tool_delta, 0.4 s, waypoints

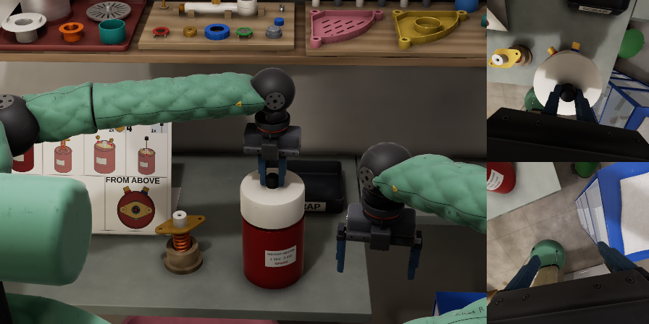R 214 909 985, 0 100 0, 99 0 -17, 110. L 43 928 1278, 0 100 -1, 99 -1 -17, 27. Camera 1182, -1 57 82, 100 2 0

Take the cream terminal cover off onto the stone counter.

R500500500 L500500479500500500473
